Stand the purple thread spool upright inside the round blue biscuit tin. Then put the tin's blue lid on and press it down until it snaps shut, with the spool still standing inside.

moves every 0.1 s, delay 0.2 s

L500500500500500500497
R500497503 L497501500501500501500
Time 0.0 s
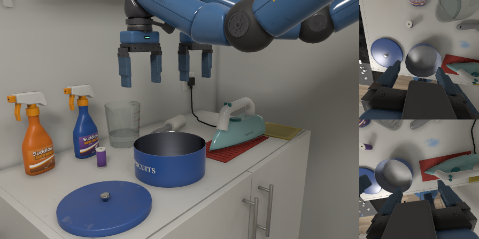C515 R513530470500600500565500576094e588492450 L477530445500600500565500576094e535495396

R499492509 L491502501503500504490
R498487515 L482505503506500507500
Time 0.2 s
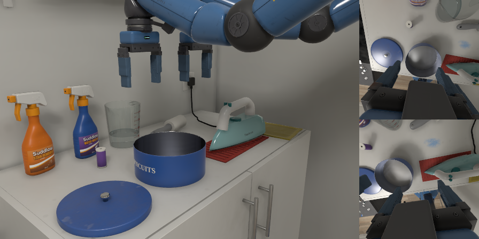C515 R513530470500600500565500576094e588492450 L477530445500600500565500576094e535495396

R497483521 L474507504508500509492
R497483522 L469508505510500511500
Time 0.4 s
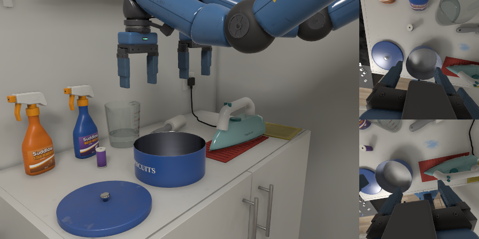C515 R513527473500600500565500576094e587491451 L474531445496600503565500576084e535495395

R497486518 L465509505511500513492
R498489513 L463511505511500514500
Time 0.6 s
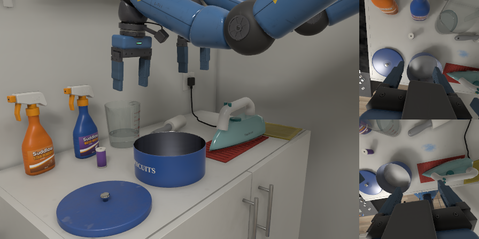C515 R512523478500600500565500576094e586487453 L467532446489599510565500576076e534496393

R499492508 L463512505511500514500
R500496504 L469513504509500511500
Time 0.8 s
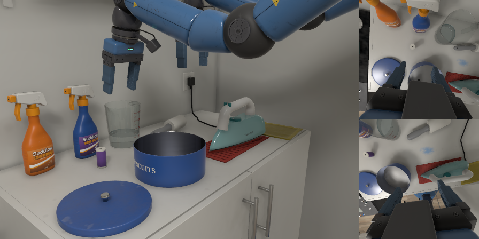C515 R511521481500600500565500576094e585484456 L461534447481597516565500576068e534498391

L476514502506500507500
L484513502503500504500
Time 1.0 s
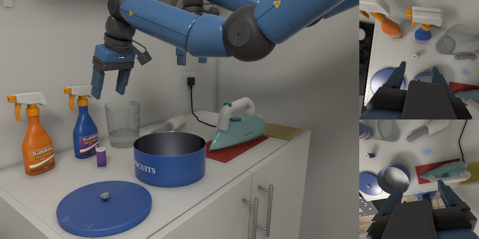C515 R511519483500600500565500576094e584482457 L451538449470592525565500576068e533499389

L491510501501500502497
L496505500
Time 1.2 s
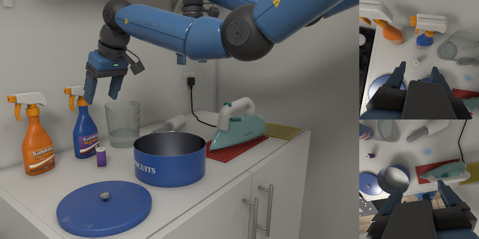C515 R511519483500600500565500576094e584481457 L447540449467590528565500576068e532498388

hold
L501499500500500500497
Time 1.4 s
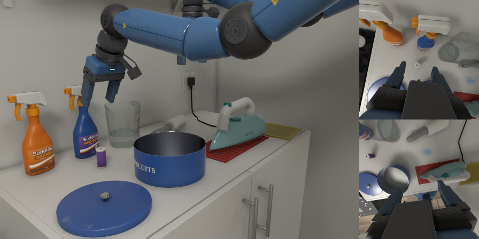C515 R511519483500600500565500576094e584482457 L445543449465589529565500576068e532498388

hold
hold
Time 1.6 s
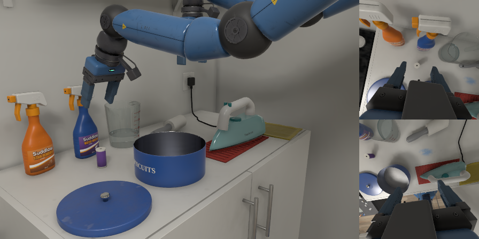C515 R511519483500600500565500576094e584482457 L445543450465589529565500576065e531497388

hold
R500501500 L500501500
R500505500e500505500 L500505500e500505500
R500511500e500513500 L500511500e500512500
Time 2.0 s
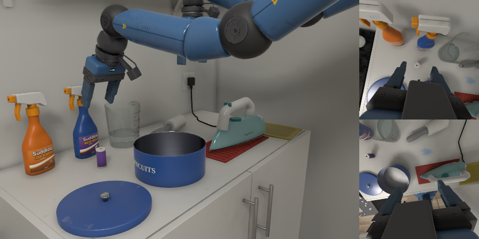C515 R511519483500600500565500576094e584482457 L445543450465589529565500576065e531497388

R500518500e500519500 L500519499e500519500
R500524500e501522500 L500524500e500521499
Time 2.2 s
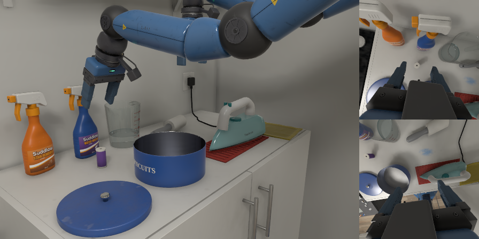C515 R511520483500600500565500576094e584482457 L445544450465589529565500576065e531498388

R500525500e501523500 L500525500e500521500
R500522500e501522500 L500523500e500521500
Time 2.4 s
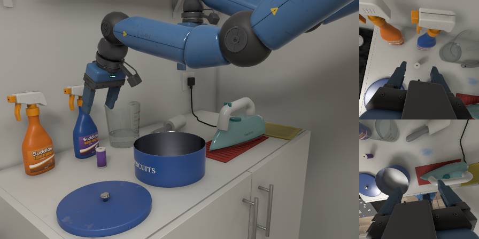C515 R511524483500600500565500576094e584486457 L445548449465589529565500576065e531502388

R501521500e500521500 L501521500e500521500
R501520499e500520500 L501519500e500520500
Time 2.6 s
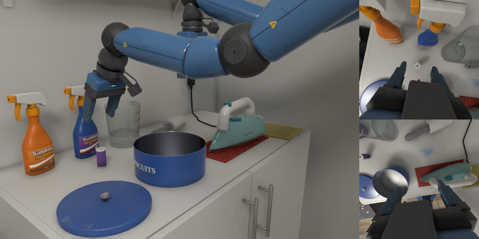C515 R511530483500600500565500576094e584492457 L445554450465589529565500576065e531507388

R501519499e500520500 L501518500e500519500
R500518500e500519500 L500518500e500519500
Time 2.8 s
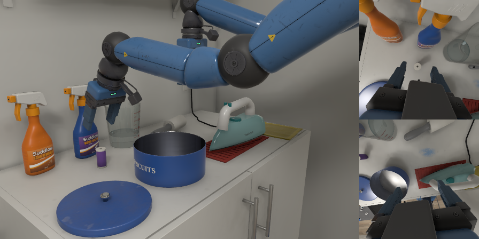C515 R511535483500600500565500576094e584496457 L445559450465589529565500576065e531512388

R500515500e499518500 L500516500e499519500
R500509500e499514500 L500509500e499516500
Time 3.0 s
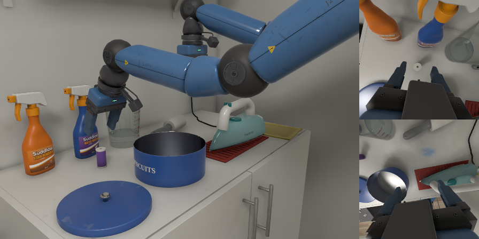C515 R511539483500600500565500576094e584501457 L445563450465589529565500576065e531516388

hold
hold
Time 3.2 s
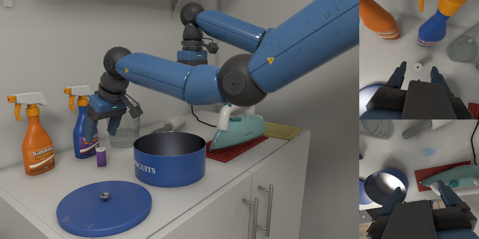C515 R511543483500600500565500576094e584505457 L445567450465589529565500576065e531520388

L501499499
hold
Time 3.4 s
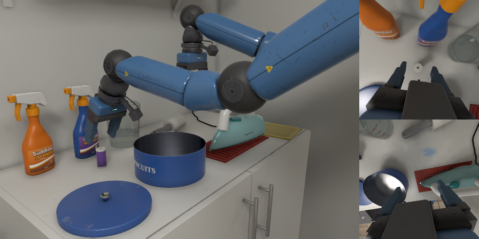C515 R511544483500600500565500576094e584507457 L445568450465589529565500576065e531523388

hold
L499507501
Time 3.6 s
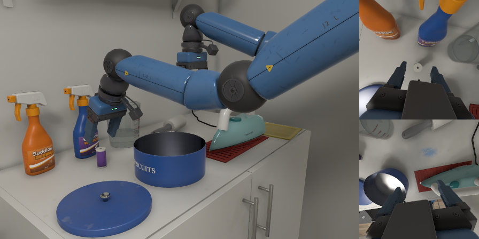C515 R511544483500600500565500576094e584506457 L445568450465589529565500576065e531522388

L497513502
L496519503
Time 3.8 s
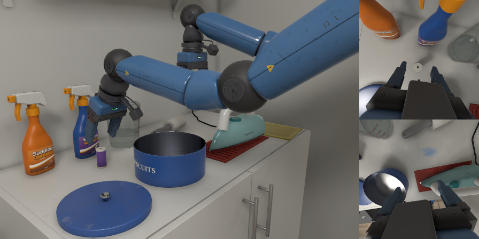C515 R511544483500600500565500576094e584506457 L445568449465589529565500576065e531522388

L496522503501500500484
L496520503
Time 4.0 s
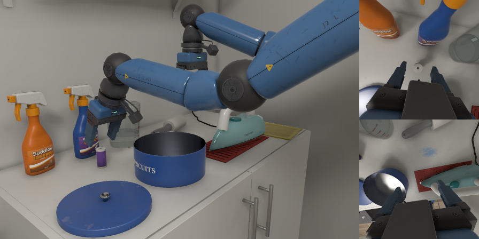C515 R511544483500600500565500576094e584506457 L444571450465589529565500576065e531522388

L497516502500499500477
L498511502
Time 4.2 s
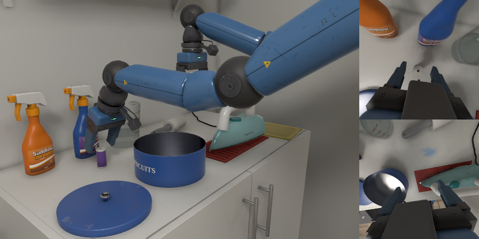C515 R511544483500600500565500576094e584506457 L443576451466589530565500576065e530520389

L499506501500500500500
L500503500
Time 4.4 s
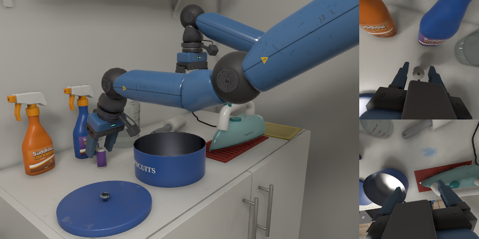C515 R511544483500600500565500576094e584506457 L442580451465589529564500577045e529518390

L500500500
hold
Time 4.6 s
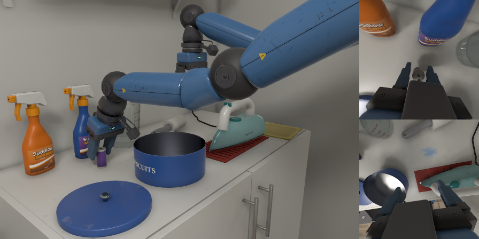C515 R511544483500600500565500576094e584506457 L442582452465589529564500577042e528516390

hold
L501500500500500500479
hold
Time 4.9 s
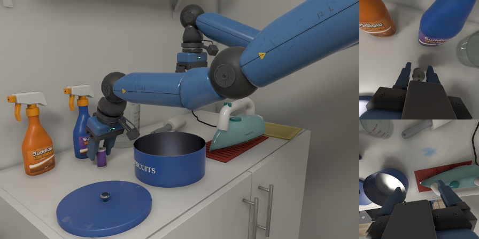C515 R511544483500600500565500576094e584506457 L442582452465589529564500577042e528516390

hold
L500499500
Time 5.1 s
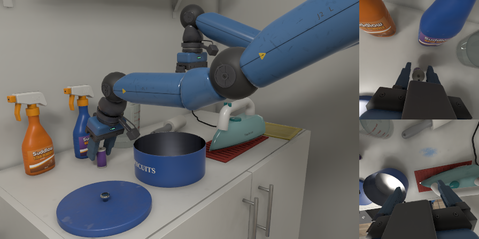C515 R511544483500600500565500576094e584506457 L442582452465589529564500577042e528516390

hold
hold
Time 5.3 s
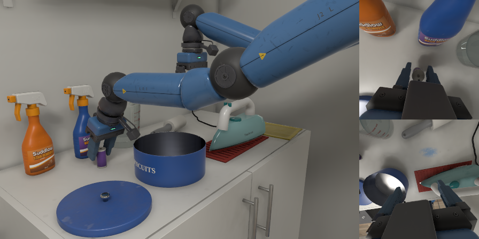C515 R511544483500600500565500576094e584506457 L442582452465589529564500577034e528516390

hold
L500499500500500500491
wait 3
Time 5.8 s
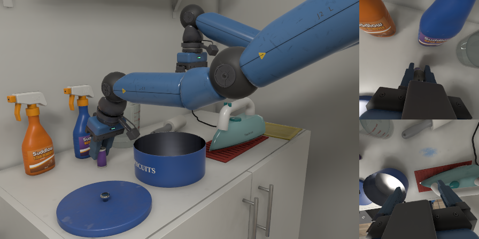C515 R511544483500600500565500576094e584506457 L442582452466589529564500577028e528516390

L500492500
L500483500
L501473500
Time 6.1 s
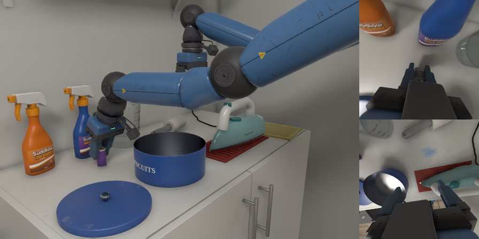C515 R511544483500600500565500576094e584506457 L442582452466589529564500577028e528516390

L502465499
L507459498
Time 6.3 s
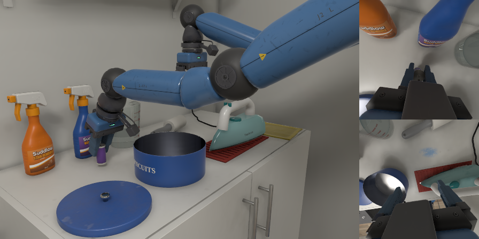C515 R511544483500600500565500576094e584506457 L442578452466589529564500577027e528517390

L515458497
L527466496
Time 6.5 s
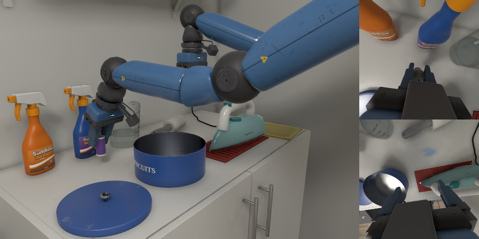C515 R511544483500600500565500576094e584506457 L442571452465589529564500577027e529518390

L538477494
L545488493
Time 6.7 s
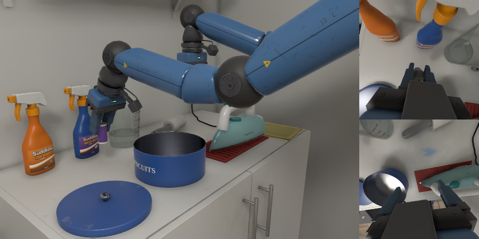C515 R511544483500600500565500576094e584506457 L445561451465589529564500577027e531521389

L548497492
L549501492
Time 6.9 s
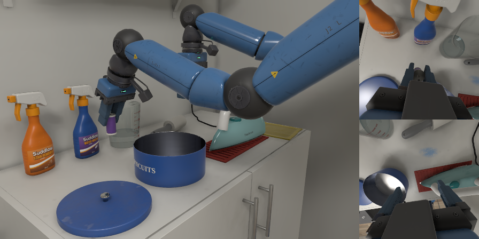C515 R511544483500600500565500576094e584506457 L453556450465589529564500577027e536527388

L548501492
L546501492500501499500
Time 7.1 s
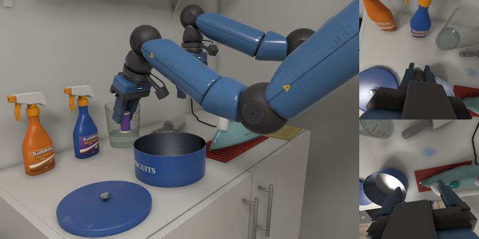C515 R511544483500600500565500576094e584506457 L461554448465589530564500577027e543534385

L542502493
L533505495
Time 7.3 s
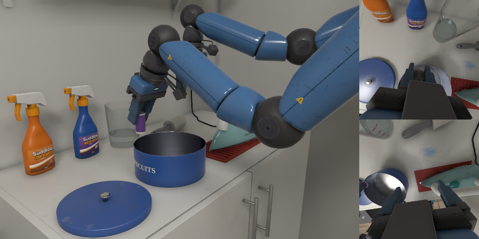C515 R511544483500600500565500576094e584506457 L475554446465589529564500577027e549540383

L524507497
L515506498
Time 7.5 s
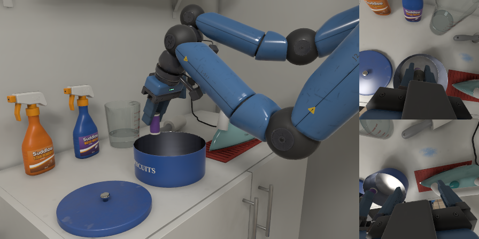C515 R511544483500600500565500576094e584506457 L484555444466589530565499576027e555544381

L508505499
L503503499
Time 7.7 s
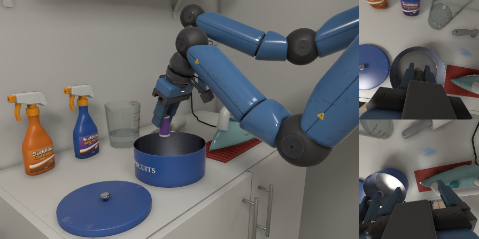C515 R511544483500600500565500576094e584506457 L490556443466589530565499576027e559546379

hold
hold
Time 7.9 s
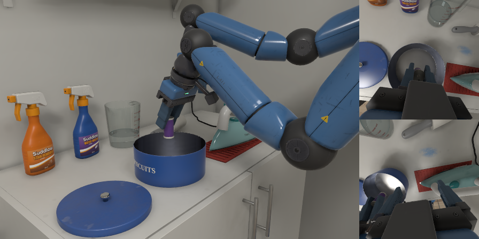C515 R511544483500600500565500576094e584506457 L491557443466589530565499576027e560547378

L501507500
L502514500
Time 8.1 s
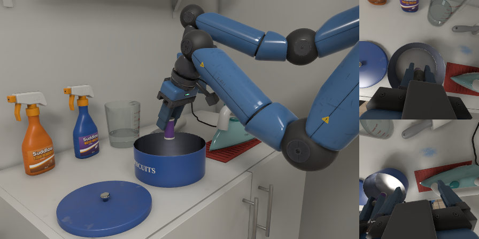C515 R511544483500600500565500576094e584506457 L492557443466589530565499576027e560547378

L502522500
L502529500
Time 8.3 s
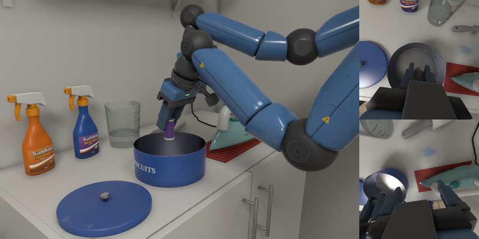C515 R511544483500600500565500576094e584506457 L492559443466589530565499576027e561547378

L502533500
L503532500500500501500
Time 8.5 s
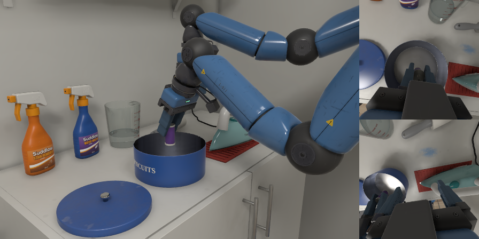C515 R511544483500600500565500576094e584506457 L492564443466589530565499576027e562549376

L502526500
L502520499
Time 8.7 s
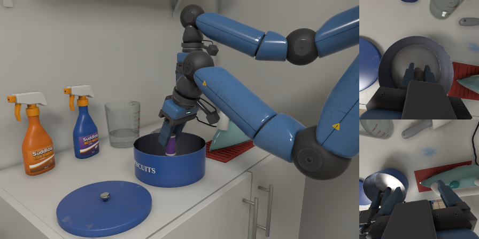C515 R511544483500600500565500576094e584506457 L492571443466589530565499576027e565550374

L501512499
L501507500
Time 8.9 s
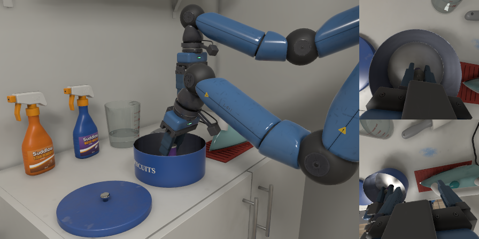C515 R511544483500600500565500576094e584506457 L493577443465589530565500576027e567551372

L500503500
hold
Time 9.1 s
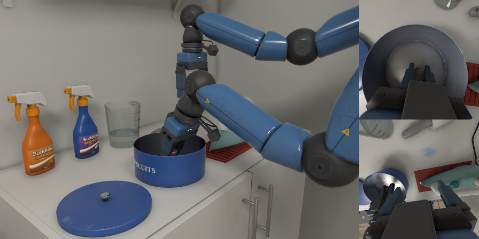C515 R511544483500600500565500576094e584506457 L493580443465589530565500576027e567552371

hold
L500501500499500500523
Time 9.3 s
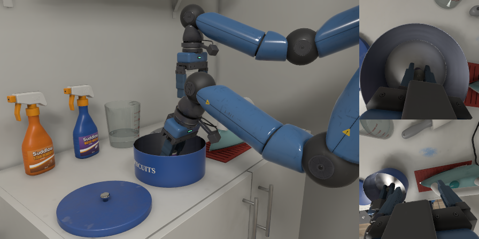C515 R511544483500600500565500576094e584506457 L493581443465589530565500576027e568552371

hold
hold
hold
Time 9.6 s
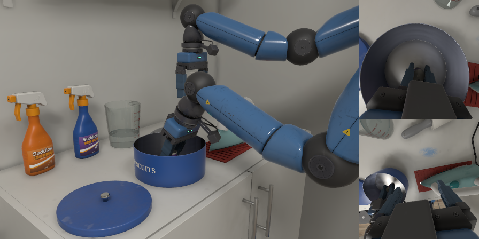C515 R511544483500600500565500576094e584506457 L493581443465589529565500576027e567552372

hold
hold
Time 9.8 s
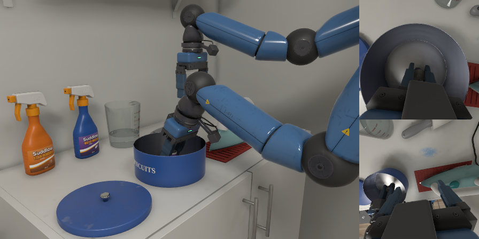C515 R511544483500600500565500576094e584506457 L493581443465589529565500576027e567552372

hold
hold
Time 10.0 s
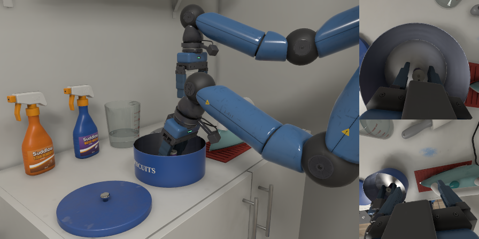C515 R511544483500600500565500576094e584506457 L493581443465589529565500576051e567552372

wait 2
L500492500
L500482500
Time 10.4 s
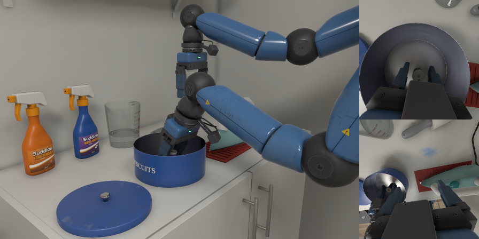C515 R511544483500600500565500576094e584506457 L493581443465589529565501576050e567552372

L500471500
L500464498
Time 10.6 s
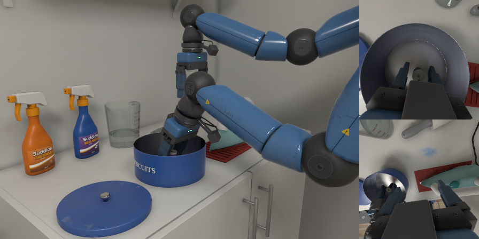C515 R511544483500600500565500576094e584506457 L493580443465589529565501576050e567552372

L495460492500500499500
L489462483
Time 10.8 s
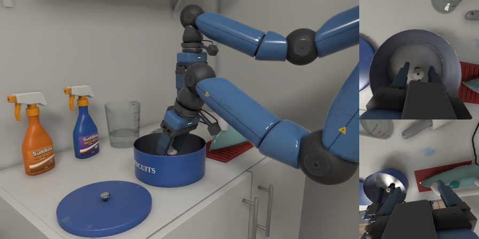C515 R511544483500600500565500576094e584506457 L493574443465589529565501576050e566551373

L481475472499500498500
L475490463498500498503
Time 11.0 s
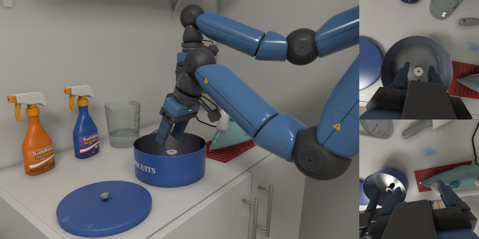C515 R511544483500600500565500576094e584506457 L492565442466589529565500576050e563549375

L473497458498500498500
L473500457498500497500
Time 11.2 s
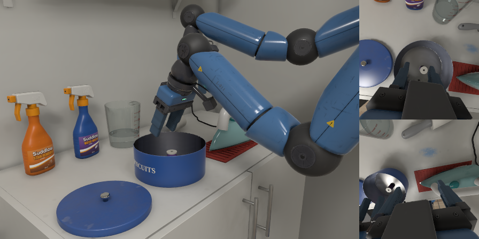C515 R511544483500600500565500576094e584506457 L490560438466590529565500576050e560548375

L472500458498500497500
L473500459498500498500
